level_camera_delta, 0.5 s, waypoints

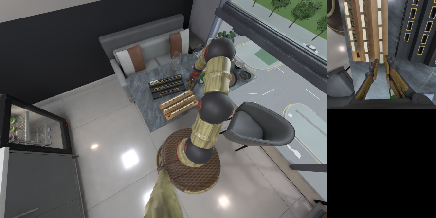R 272 893 656, 0 100 -1, -50 0 87, 19. Base. Camera 1018, 0 90 43, 100 0 0

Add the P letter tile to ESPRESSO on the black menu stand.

R500529500 B500500500
